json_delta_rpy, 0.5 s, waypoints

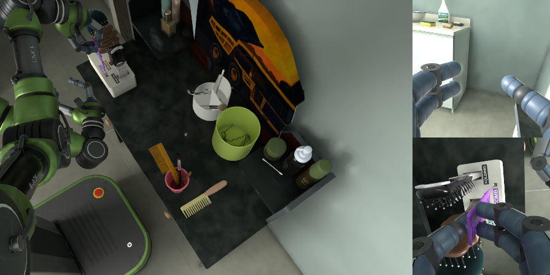R 389 295 209, 22 -11 -97, -97 4 -23, 0, tips 0 -12 147, 12 2 144, -12 0 143. L 261 284 107, -17 99 -1, 99 17 2, 42, tips 0 30 145, 12 -29 146, -12 -29 146. Base. Camera 251 -350 1030, 28 27 -92, 82 -57 8

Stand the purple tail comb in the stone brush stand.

{"right": {"position": {"x": -0.7, "y": -0.2, "z": -11.0}, "rotation": {"roll": 0.4, "pitch": 0.2, "yaw": 0.0}, "thumb": {"thumb_x": 0.0, "thumb_y": 12.0, "thumb_z": -5.0}, "index": {"index_x": 0.0, "index_y": -8.0, "index_z": -4.0}, "middle": {"middle_x": 0.0, "middle_y": -8.0, "middle_z": -4.0}}, "left": {"position": {"x": -0.1, "y": 0.1, "z": 0.0}, "thumb": {"thumb_x": 0.0, "thumb_y": 0.1, "thumb_z": -0.1}, "index": {"index_x": 0.0, "index_y": -0.1, "index_z": -0.1}, "middle": {"middle_x": 0.0, "middle_y": -0.1, "middle_z": -0.1}}, "base": {"forward": 0.0, "left": 0.1, "turn_left": 0.0}}
